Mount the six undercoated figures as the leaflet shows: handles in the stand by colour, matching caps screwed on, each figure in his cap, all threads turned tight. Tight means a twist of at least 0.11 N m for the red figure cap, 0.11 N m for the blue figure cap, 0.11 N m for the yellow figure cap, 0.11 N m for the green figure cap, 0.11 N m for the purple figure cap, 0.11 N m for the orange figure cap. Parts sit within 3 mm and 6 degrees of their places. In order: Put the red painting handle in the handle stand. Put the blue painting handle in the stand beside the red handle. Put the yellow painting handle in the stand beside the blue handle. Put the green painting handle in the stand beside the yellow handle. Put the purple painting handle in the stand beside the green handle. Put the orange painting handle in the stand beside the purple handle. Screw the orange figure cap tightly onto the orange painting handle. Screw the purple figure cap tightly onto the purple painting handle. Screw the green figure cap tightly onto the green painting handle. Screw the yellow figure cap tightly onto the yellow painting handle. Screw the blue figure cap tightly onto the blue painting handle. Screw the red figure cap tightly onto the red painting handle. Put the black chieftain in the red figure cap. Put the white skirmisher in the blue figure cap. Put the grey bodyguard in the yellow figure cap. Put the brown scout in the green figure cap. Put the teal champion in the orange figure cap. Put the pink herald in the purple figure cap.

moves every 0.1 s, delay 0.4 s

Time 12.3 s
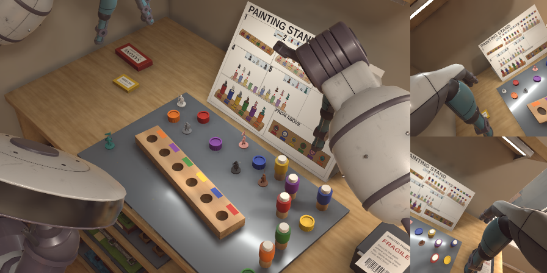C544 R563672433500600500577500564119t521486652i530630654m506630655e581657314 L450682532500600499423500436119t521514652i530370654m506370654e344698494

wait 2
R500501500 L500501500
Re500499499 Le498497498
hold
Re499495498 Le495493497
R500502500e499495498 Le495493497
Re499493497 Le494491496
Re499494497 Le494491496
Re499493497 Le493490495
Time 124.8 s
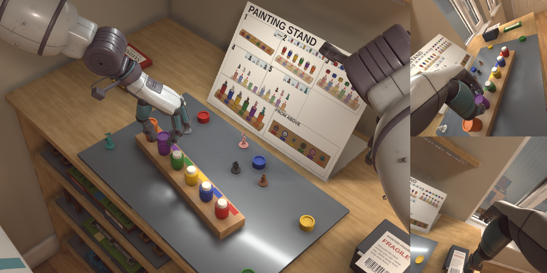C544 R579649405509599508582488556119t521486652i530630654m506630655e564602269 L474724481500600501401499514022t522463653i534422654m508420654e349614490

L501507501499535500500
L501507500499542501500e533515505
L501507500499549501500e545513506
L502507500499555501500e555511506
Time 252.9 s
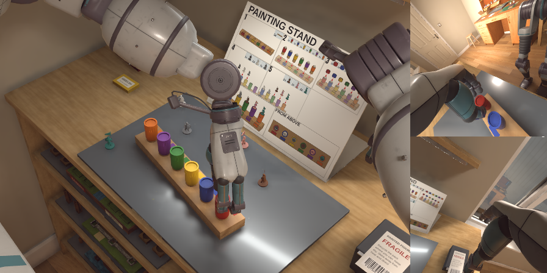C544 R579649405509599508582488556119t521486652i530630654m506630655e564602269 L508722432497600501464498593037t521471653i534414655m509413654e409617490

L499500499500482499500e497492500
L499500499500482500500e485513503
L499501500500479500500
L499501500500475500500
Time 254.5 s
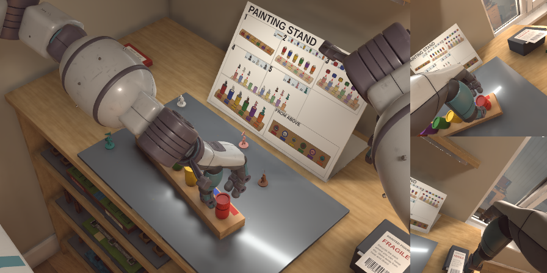C544 R579649405509599508582488556119t521486652i530630654m506630655e564602269 L508722431500600498429498429037t521471653i534414655m509413654e403640488

L500502500501474503500e533483492
L500502499501483502500e523484496
L498502499500492502500
L500500500
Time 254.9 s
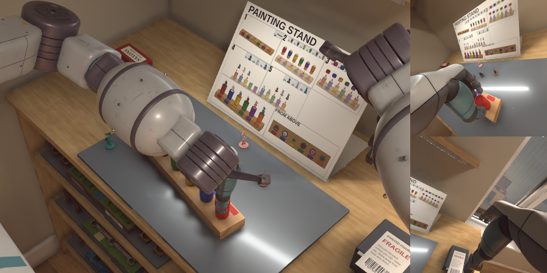C544 R579649405509599508582488556119t521486652i530630654m506630655e564602269 L508723431501600498498498400037t521471653i534414655m509413654e421652478

hold
hold
hold
Lt500497500i500504500m500503500
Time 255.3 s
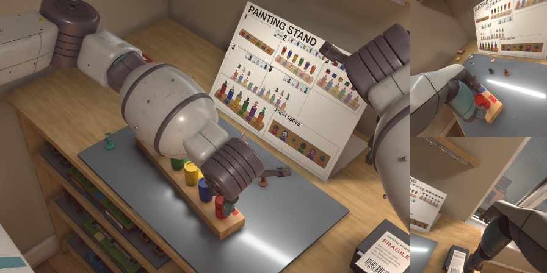C544 R579649405509599508582488556119t521486652i530630654m506630655e564602269 L508723431500600500525500403037t521471653i534414655m509413654e430647476

Lt500494500i500508500m500506500
Lt500491500i500506500m500509500
Lt500491500i500506500m500505500
Lt500501500i500502499m501500500
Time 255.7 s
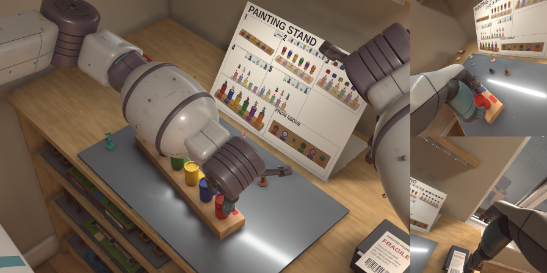C544 R579649405509599508582488556119t521486652i530630654m506630655e564602269 L508723431499600500525500403037t521471653i534414655m509413654e430647476

Lt501491497i499508498m500504498
Lt502479493i498512496m500510496
Lt503470490i498515495m499513494
L500502500500506500500i498516495e502488503
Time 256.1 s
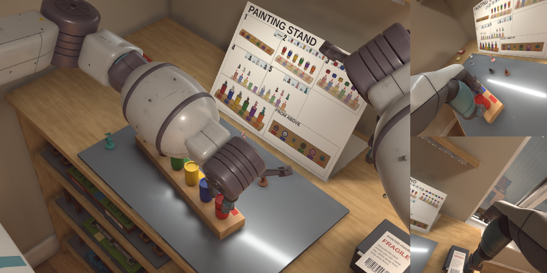C544 R579649405509599508582488556119t521486652i530630654m506630655e564602269 L508723431499600499525500403026t521466654i534419655m509420655e430647476

L500505499500516500500i497517495m499513495e501473508
L500506500500531500500t504472491e492466513
L499506501500545500500e477469519
L498506501499555500500e460476523
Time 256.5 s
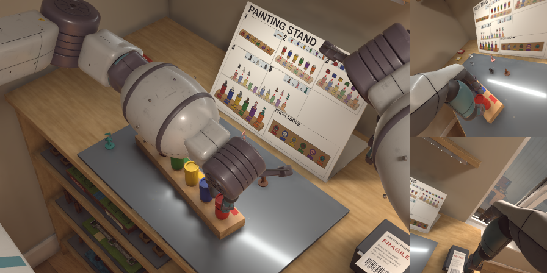C544 R579649405509599508582488556119t521486652i530630654m506630655e564602269 L508723431499600499525500403023t521464653i534420655m509421654e430647476

L498506501499560500500e450476524
L499505502499561500500e447472522
L499505501499560500500e449470519
L498506501498558499500e456469514
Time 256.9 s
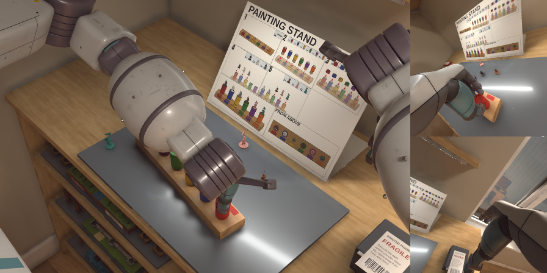C544 R579649405509599509582488556119t521486652i530630654m506630655e564602269 L508724431499600500486500401022t521464653i534421655m508422653e427635481

L499505501498557499500m500511497e469465510
L499506501497554500500e488458504
L500506501497548500500e511450497
L499506501497542500500e532442489
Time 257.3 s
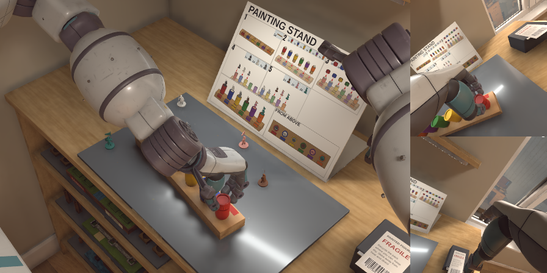C544 R578649405509599508582488556119t521486652i530630654m506630655e564602269 L508724431498600501424499435022t522464653i534421655m508422653e410623489

L500506501498534500500e544444483
L500506501499524501500t502473491i497515495m500510496e543455481
L500505502499514501500e532472485
L499505502500508501500e518488491
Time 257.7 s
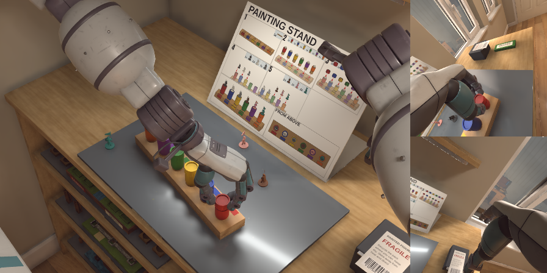C544 R578649405509599508582488556119t521486652i530630654m506630655e564602269 L508724431499600501401499515022t522464653i534421655m508422654e405605491

L499506502500505501500e507500497
L500506502500505501500e500507501
L500506500499505501500e496512504
L500506499499506501500e489521508
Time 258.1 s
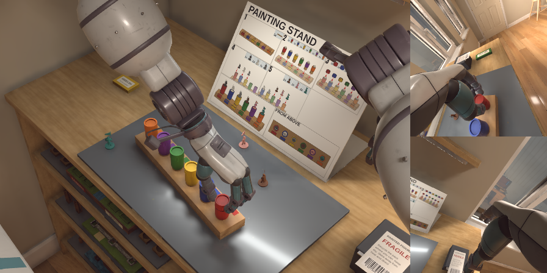C544 R579649405509599508582488556119t521486652i530630654m506630655e564602269 L508724432500600500413500549022t522465653i534421655m508422653e418587485

L500506499500506500500e482529511
L499506500500507500500e475537513
L499506501500513500500e471550513
L499506501500520501500t502472491i498516495e474555510
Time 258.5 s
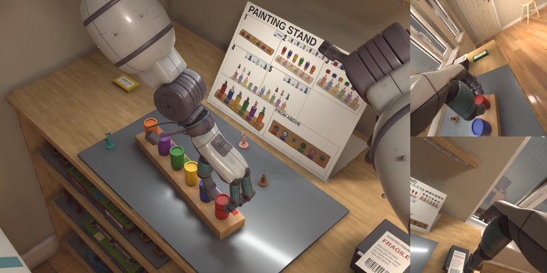C544 R579649405509599508582488556119t521486652i530630654m506630655e564602269 L508724432499600500417499555022t522464653i534421655m508422653e419588485

L499506501499528501500e484554506
L500506501499536500500e499547500
L500506501499544500500e516539495
L500506500499552501500i497515495m500511496e534530489
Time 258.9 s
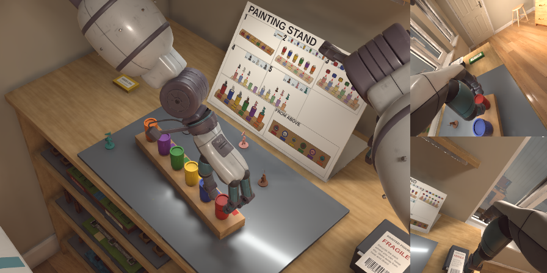C544 R579649405509599508582488556119t521486652i530630654m506630655e564602269 L508724432500600501424499565022t522464653i534421655m508422653e410600489

L500507499500558501500e549522484
L501506500500561501500e557514479
L501506500500562502500e560507476
L501506499501561502500e559502473
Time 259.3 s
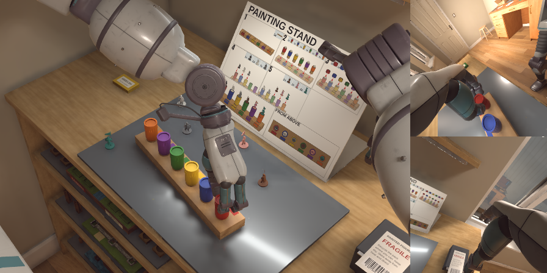C544 R579649405509599508582488556119t521486652i530630654m506630655e564602269 L508724432500600501462500592022t522464653i534421655m508422653e408618490

L500507499501557502500e553498474
L500506500502550502500e542496477
L500506500501539502500e532497482
L500506500501528501500e521497487
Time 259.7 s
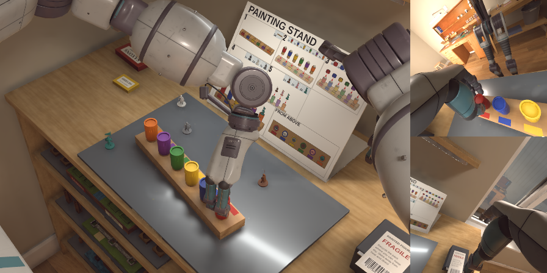C544 R579649405509599508582488556119t521486652i530630654m506630655e564602269 L508724432501600499542500591022t522464653i534421655m508422653e427623483

L500506501501517501500
L500506501501508501500
hold
hold
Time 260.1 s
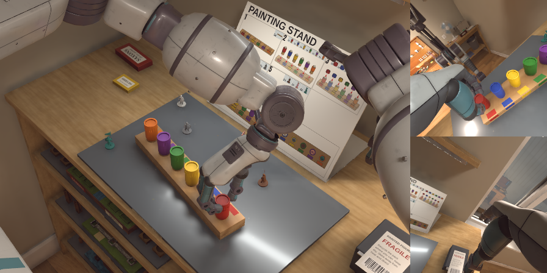C544 R579649405509599508582488556119t521486652i530630654m506630655e564602269 L508725431500600499590501543022t522464653i534421655m508422653e443621475

L499503500501498500500t502477493i498513496m500510497
L499501500500497500500t501490498i499505499m500504499
L500501500t500501500i500499500m500500499
L500501500m500500499
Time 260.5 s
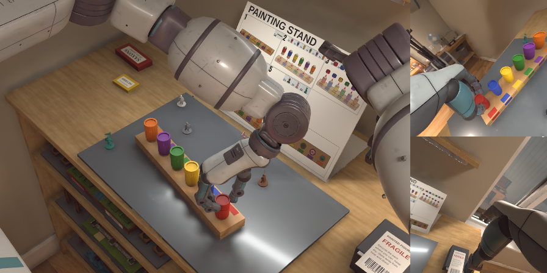C544 R579649405509599508582488556119t521486652i530630654m506630655e564602269 L508725432499600499596501528022t522464653i534421655m508422653e446620473

Lm500499500
L500501500500498500500t500500499i500499500
L500498500500488500500t500501500i500498500m500498500
L500495501500475500500t500505500i499493499m500494500e485501510
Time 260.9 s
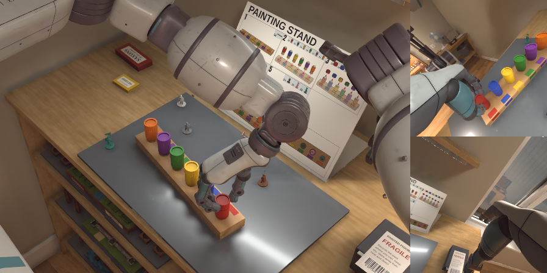C544 R579649405509599508582488556119t521486652i530630654m506630655e564602269 L508724432499600499595501531025t522466653i534420655m508421654e445620473

L499493501500459500500t500506500m501493500e472501517
L499495501500447500500t500503500i499496500m501496501e460503522
L498497501500440500500e449504525
L499499501499438499500i500501500e443502525
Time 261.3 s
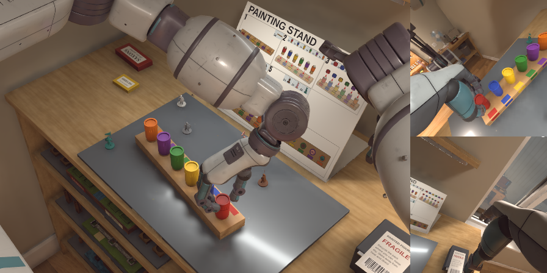C544 R579649405509599508582488556119t521486652i530630654m506630655e564602269 L508724431499600500593501536028t522467653i535418655m508419654e444621474

L499499501499437499500e439497523
L499500500499438499500e441491520
L499499499499444498500
L499500499498451498500e463479511
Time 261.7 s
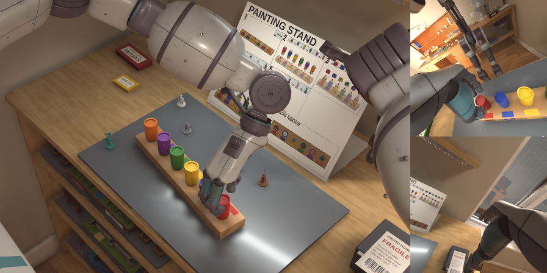C544 R579649405509599509582488556119t521486652i530630654m506630655e564602269 L508722432499600501550499587039t521472653i533412655m509413654e431621482

L499499499499459498500
L500499499499466498500
L500500499500472499500e506459497
L500500499500478499500
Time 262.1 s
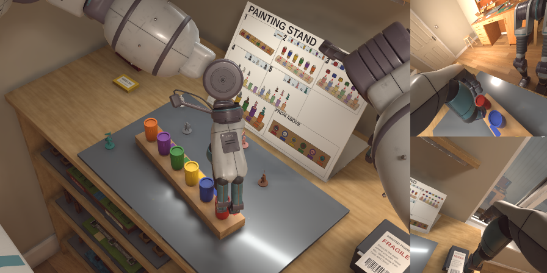C544 R579649405509599508582488556119t521486652i530630654m506630655e564602269 L508722432498600502468498595038t521471653i534413654m509414654e410617490

L500499500500483499500e516465492
L499501499500486499500e508481495
L498501499500487500500
L499500499500486500500
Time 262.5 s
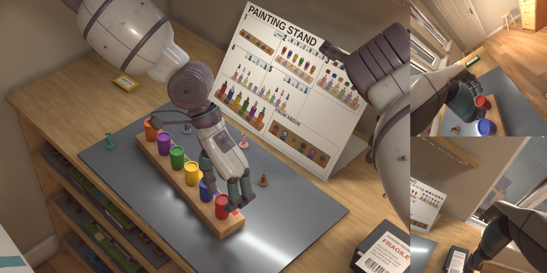C544 R579649405509599508582488556119t521486652i530630654m506630655e564602269 L508722432498600500426499568038t521471653i534413654m509414654e406604491

L499501500500481500500
L500500501500475500500
L500500501501469500500
L501499501501462499500e477553501
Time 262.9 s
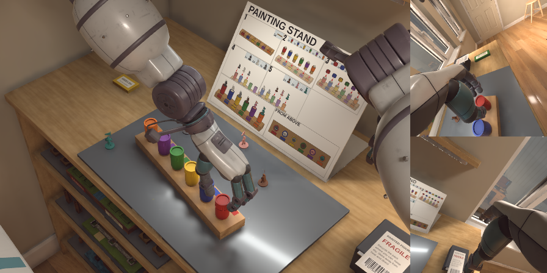C544 R579649405509599508582488556119t521486652i530630654m506630655e564602269 L508722432499600500413499550038t521471653i534413654m509414654e410594489

L500500500501456499500
L501500500501450499500e508543494
L501500499502445499500e528538490
L501500499502442500500
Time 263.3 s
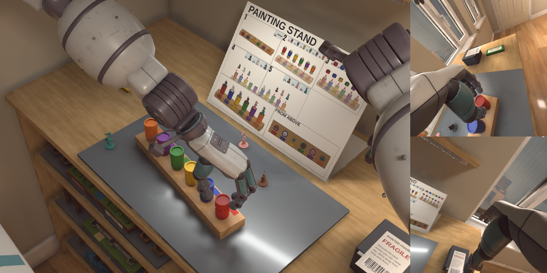C544 R579649405509599508582488556119t521486652i530630654m506630655e564602269 L507722431498600499402498520038t521471653i534413654m509414654e397614492

L501501498502441501500e551536481
L500503498502442501500e557528479
L500503498502444502500e556526476
L500503498502449502500e550518477
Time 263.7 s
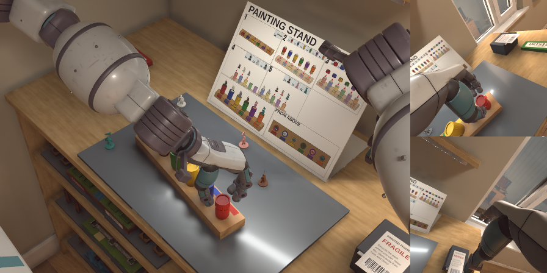C544 R579649405509599508582488556119t521486652i530630654m506630655e564602269 L508722431499600498411498454038t521471653i534413654m509414654e398632490

L500504498501455503500e546503481
L500503499501466503500e539488486
L500503499501477503500e529484491
L500502499501487502500e518487495
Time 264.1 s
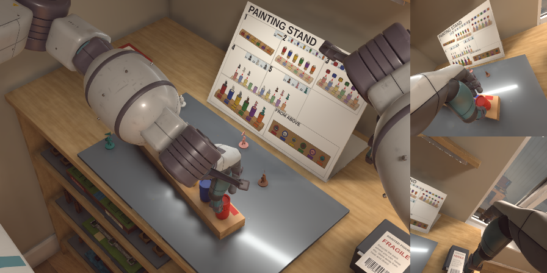C544 R579649405509599508582488556119t521486652i530630654m506630655e564602269 L508722431501600498473498404038t521471653i534413654m509414654e417644483

L499501499500494502500m500499500
hold
hold
L500500500500500500500
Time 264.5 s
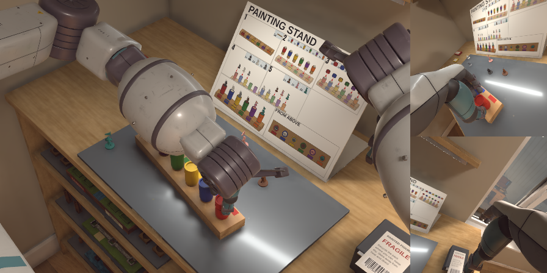C544 R579649405509599508582488556119t521486652i530630654m506630655e564602269 L508723431500600499523499403037t521471653i534413654m509414654e431643477

hold
Li500501500m500501500
Lt500496500i500504500m500505500
Lt500492500i500508500m500508500
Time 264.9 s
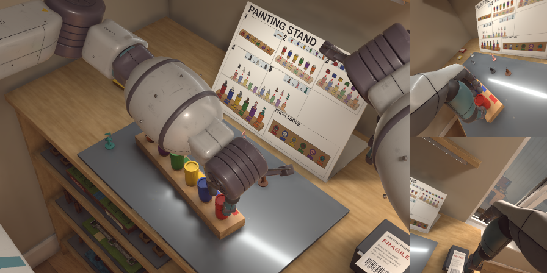C544 R579649405509599508582488556119t521486652i530630654m506630655e564602269 L508724431499600499528500404038t521471653i534413654m509413654e433641476

Lt500490500i500510500m500510500
Lt500492500i500504500m500505500
Lt500497499i499501499m500502499
Lt501485495i499506497m499506496
Lt503475491i498512496m499512494
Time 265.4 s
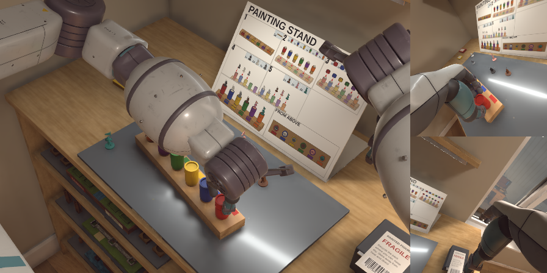C544 R579649405509599508582488556119t521486652i530630654m506630655e564602269 L508724431499600499528500404030t522468653i534417654m509418654e433641476

L500501501500502500500t503472491i498513496m499513495
L500503501500510500500i498515496m499514495
L500505501500521500500
L499505500500536500500t502473491m500513495e484477514
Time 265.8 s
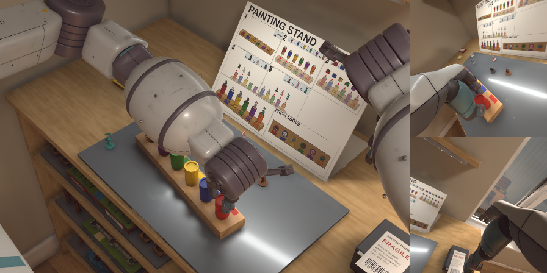C544 R579649405509599508582488556119t521486652i530630654m506630655e564602269 L508724431499600499528500404024t522465653i534420654m509421654e433641476

L499504501500549500500m500512495e474469520
L499504501499557500500e463466523
L498504501499559500500e454468523
L498504501499560499500e450468521
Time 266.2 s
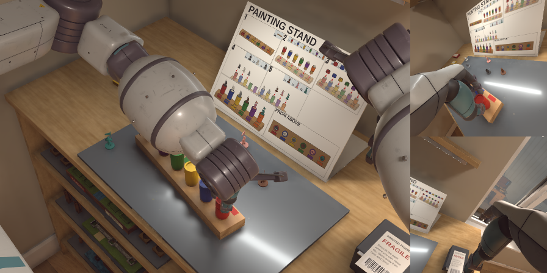C544 R579649405509599508582488556119t521486652i530630654m506630655e564602269 L508724431499600500509500400022t522464652i534420654m508422654e432639478

L498504501498560499500e451469517
L499504501498558499500e458468513
L499504501498556499500e473464507
L499504501498552500500e493457501
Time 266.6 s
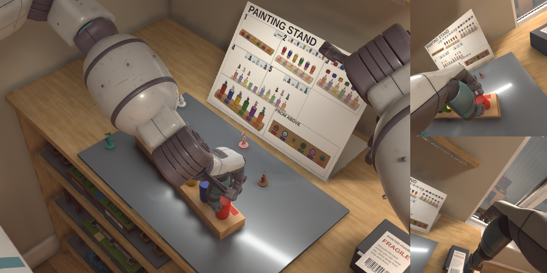C544 R579649405509599508582488556119t521486652i530630654m506630655e564602269 L508724431498600501436500423022t521464652i534421654m508422654e420626486

L500504501498548500500e517447493
L500504501498541500500e532446487
L500504502498530501500e536455484
L499504502498519501500e531468485
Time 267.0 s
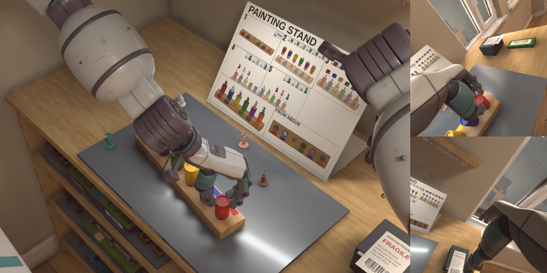C544 R578649405509599508582488556119t521486652i530630654m506630655e564602269 L508724431499600502400499492022t521464652i534421654m508422654e406611491

L499504501499513501500e522481489
L499504501499509501500e514492493
L500504501499506501500e508498497
L500504501500505500500e504501499
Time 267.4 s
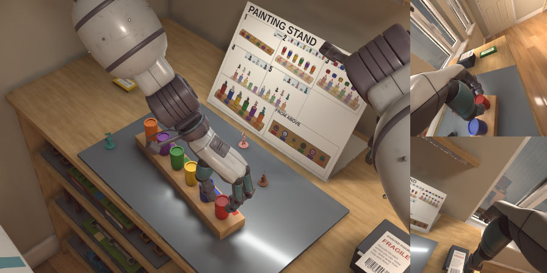C544 R579650405509599508582488556119t521486652i530630654m506630655e564602269 L508724432500600501409499542022t521464652i534421654m508422654e414591487

L500505500500505500500e496511504
L500504500500505500500e484523510
L499504500500506501500e474535514
L499504501500511501500e467549516
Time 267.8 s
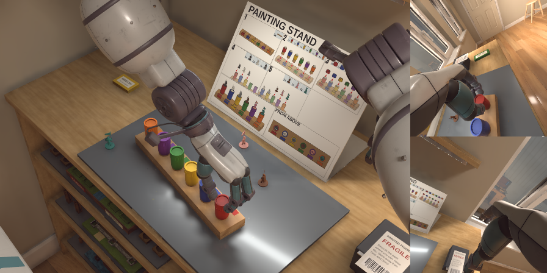C544 R579649405509599508582488556119t521486652i530630654m506630655e564602269 L508724432499600500415500552022t521464652i534421654m508422654e420586484

L500504501500517500500e469555514
L499505501499524500500e476556509
L499504501499530500500e489549503
L500504501499537500500e504542498
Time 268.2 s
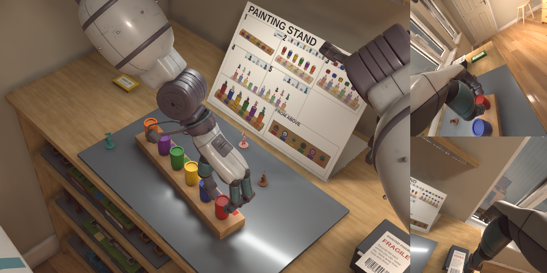C544 R579649405509599508582488556119t521486652i530630654m506630655e564602269 L508724432499600501418499558022t521464652i534421654m508422653e415592487

L500505500499544501500e521534493
L500504499499548501500e534525489
L501504499500548501500t504472491i497515495m500511496e541516486
L500506498500546501500e543511485
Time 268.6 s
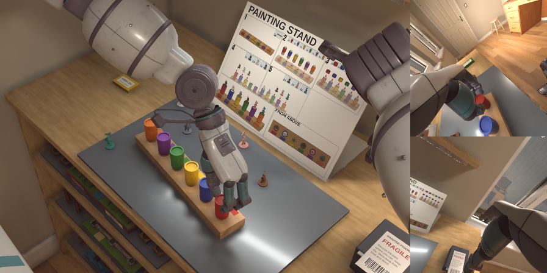C544 R579649405509599509582488556119t521486652i530630654m506630655e564602269 L508724432500600501445500584022t521464653i534421654m508422654e405612491

L499506498500544501500e543507484
L498507498501542502500e542504483
L497507498501542502500e540502482
L497508498501542502500e538500482
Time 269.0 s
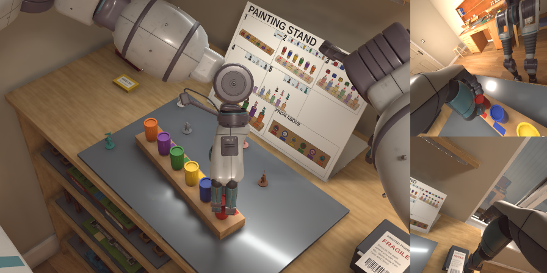C544 R579649405509599508582488556119t521486652i530630654m506630655e564602269 L508724432501600500507500600022t522464653i534421654m508422654e416622487

L496508499501541501500e534499482
L496508500501537502500t498472490m500509497e529498484
L497507501500532502500t498471491i498514496m500510496e524498487
L498506501500525501500e518498490
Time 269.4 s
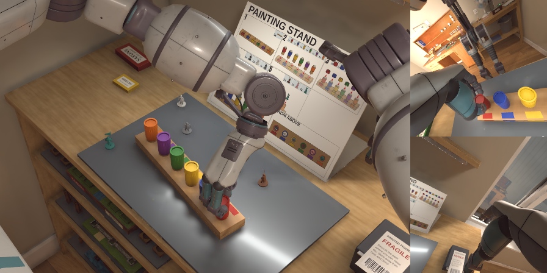C544 R579649405509599508582488556119t521486652i530630654m506630655e564602269 L508725431501600499561500579022t525465653i533421654m508423653e431623481

L498506501501517501500
L498506501501510501500
L498506500500505501500
hold
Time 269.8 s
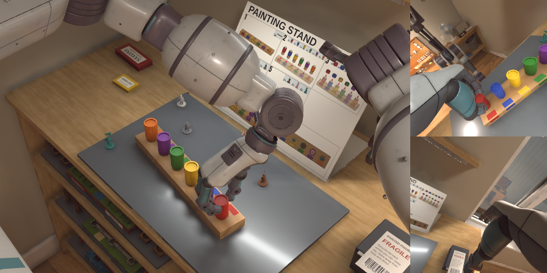C544 R579649405509599508582488556119t521486652i530630654m506630655e564602269 L507725431500600499591501542022t527465653i533421654m508425653e442622475

hold
L501503502500499500500t498479493i499511497m500507497
L503500502500498500500t499493498i500504499m500503499
L503499502t500501500i499500500m500501500
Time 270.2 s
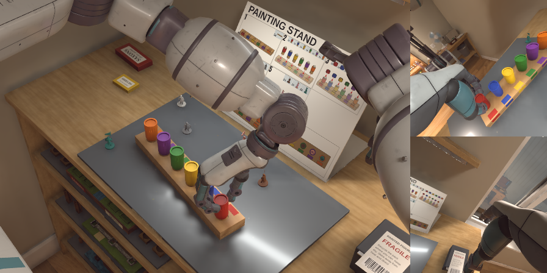C544 R579649405509599508582488556119t521486652i530630654m506630655e564602269 L507725431500600499595501531022t527465653i533420654m508425653e445621474

Li499499500m500499500
hold
L500500500t500499500i500499500m500499500
L499494500t500502500i500497500m500497500
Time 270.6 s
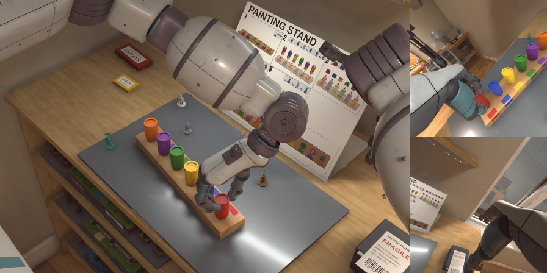C544 R579649405509599508582488556119t521486652i530630654m506630655e564602269 L508725432499600499595501532024t527466653i534420655m508424653e445621474

L499487499501499501500t498506500i500493500m500490501
L499476498505499503500t496507500i500492500m501488501e506482497
L499471496510500506500t496503500i500496500m501492501e514476492
L501470496513501507500t497500500e519476488
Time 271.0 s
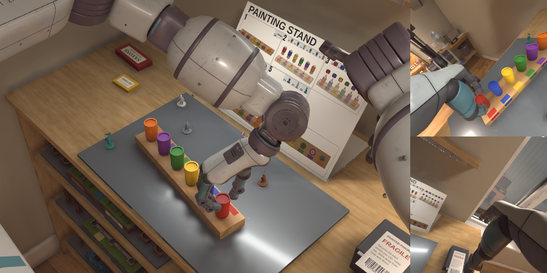C544 R579649405509599508582488556119t521486652i530630654m506630655e564602269 L508724432500600499595501532027t527468653i533418655m508423653e445621474

L500476495513500508500t498499500e520482486
L500484498e513488491
L500490499503500502500
L499497501
